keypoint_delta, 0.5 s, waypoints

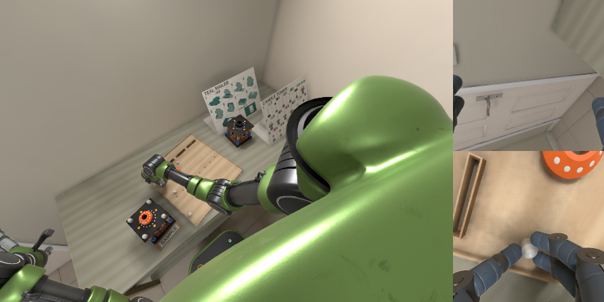R -360 872 346, 8 100 -2, 98 -9 -17, 9, tips 0 -15 146, 12 11 147, -12 11 147. L -641 601 37, -79 47 39, 43 88 -21, 126, tips 0 75 145, 12 -74 147, -12 -74 147. Base. Head -40 57. Camera 901, 0 84 54, 100 0 0

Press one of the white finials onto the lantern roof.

R547452544511499502494500505t500509496i500494497m500492497 L500499500501501499500502501 B500500500 E501499
